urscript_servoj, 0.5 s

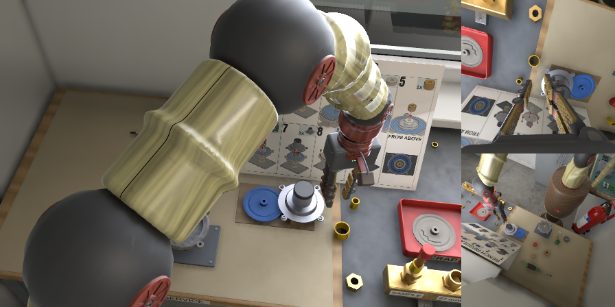R joints 37 28 32 80 0 39 -50, 534 -373 102, 1 -1 -100, -23 97 -1, 30. Torso joints 253. Camera -37 -179 950, 61 4 -79, 7 -100 1
servoj([0.6373, 0.4941, 0.5633, 1.3879, -0.0050, 0.6794, -0.8683])
rq_move(198)
set_torso([0.253])

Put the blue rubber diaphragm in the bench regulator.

servoj([0.4609, 0.3836, 0.6158, 1.5170, 0.0064, 0.6123, -1.2936])
